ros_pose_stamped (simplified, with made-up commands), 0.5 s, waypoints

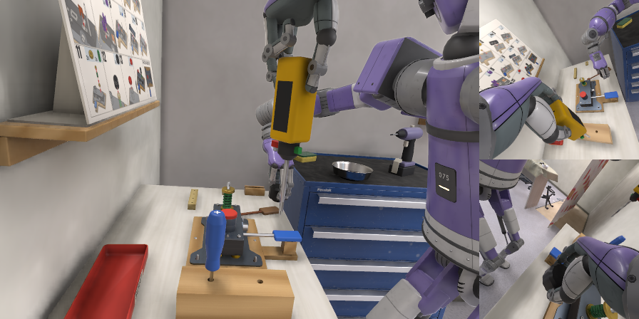R 319 -219 124, 1 0 -100, -4 100 0, 44, tips 15 16 124, 24 75 126, 6 75 125, -11 43 56. L 425 115 408, -1 2 -100, -44 90 2, 35, tips 17 -19 124, 25 -70 126, 7 -69 125, -10 -43 56. Base. Camera 552 501 403, -16 -95 -26, -99 14 9
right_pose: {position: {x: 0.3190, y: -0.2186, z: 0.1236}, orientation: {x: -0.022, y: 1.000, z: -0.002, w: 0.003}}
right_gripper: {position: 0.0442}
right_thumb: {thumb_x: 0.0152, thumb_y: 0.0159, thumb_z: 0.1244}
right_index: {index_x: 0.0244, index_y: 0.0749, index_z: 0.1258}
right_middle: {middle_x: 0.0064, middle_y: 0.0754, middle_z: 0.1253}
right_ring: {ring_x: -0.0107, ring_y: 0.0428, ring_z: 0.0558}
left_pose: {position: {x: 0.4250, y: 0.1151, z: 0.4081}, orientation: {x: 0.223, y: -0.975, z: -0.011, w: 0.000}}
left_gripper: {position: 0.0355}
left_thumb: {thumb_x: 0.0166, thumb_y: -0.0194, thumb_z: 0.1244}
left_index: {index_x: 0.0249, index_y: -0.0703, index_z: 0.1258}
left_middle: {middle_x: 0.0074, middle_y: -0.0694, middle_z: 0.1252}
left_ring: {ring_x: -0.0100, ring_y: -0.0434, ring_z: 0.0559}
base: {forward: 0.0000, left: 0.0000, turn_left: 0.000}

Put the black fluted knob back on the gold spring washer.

right_pose: {position: {x: 0.3935, y: -0.2155, z: 0.1995}, orientation: {x: -0.200, y: 0.980, z: 0.001, w: 0.001}}
right_gripper: {position: 0.0303}
right_thumb: {thumb_x: 0.0170, thumb_y: 0.0382, thumb_z: 0.1202}
right_index: {index_x: 0.0229, index_y: 0.0628, index_z: 0.1237}
right_middle: {middle_x: 0.0062, middle_y: 0.0653, middle_z: 0.1228}
right_ring: {ring_x: -0.0103, ring_y: 0.0424, ring_z: 0.0561}
left_pose: {position: {x: 0.4248, y: 0.1151, z: 0.4090}, orientation: {x: 0.223, y: -0.975, z: -0.011, w: 0.000}}
left_gripper: {position: 0.0202}
left_thumb: {thumb_x: 0.0219, thumb_y: -0.0647, thumb_z: 0.1063}
left_index: {index_x: 0.0210, index_y: -0.0464, index_z: 0.1178}
left_middle: {middle_x: 0.0056, middle_y: -0.0495, middle_z: 0.1165}
left_ring: {ring_x: -0.0100, ring_y: -0.0426, ring_z: 0.0559}
base: {forward: -0.0003, left: 0.0003, turn_left: 0.000}
